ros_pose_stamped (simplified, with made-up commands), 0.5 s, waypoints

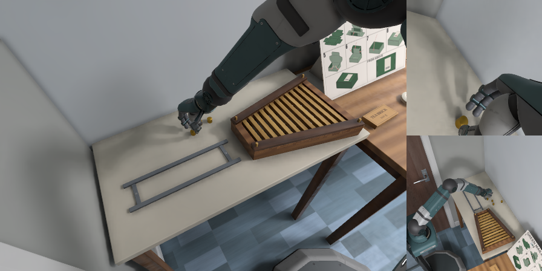R 692 188 35, 0 0 -100, 96 27 0, 25, tips 15 27 124, 24 66 125, 6 67 125. Base. Camera 222 357 594, 58 -25 -78, -49 -87 -9
pose: {position: {x: 0.6919, y: 0.1884, z: 0.0348}, orientation: {x: 0.606, y: 0.796, z: -0.001, w: 0.000}}
gripper: {position: 0.0247}
thumb: {thumb_x: 0.0151, thumb_y: 0.0270, thumb_z: 0.1238}
index: {index_x: 0.0239, index_y: 0.0665, index_z: 0.1252}
middle: {middle_x: 0.0060, middle_y: 0.0669, middle_z: 0.1250}
base: {forward: 0.0000, left: 0.0000, turn_left: 0.000}

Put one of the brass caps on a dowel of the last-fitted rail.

pose: {position: {x: 0.6920, y: 0.1885, z: 0.0158}, orientation: {x: 0.607, y: 0.794, z: -0.003, w: 0.002}}
gripper: {position: 0.0238}
thumb: {thumb_x: 0.0152, thumb_y: 0.0268, thumb_z: 0.1238}
index: {index_x: 0.0239, index_y: 0.0673, index_z: 0.1252}
middle: {middle_x: 0.0060, middle_y: 0.0668, middle_z: 0.1250}
base: {forward: 0.0001, left: 0.0000, turn_left: -0.001}
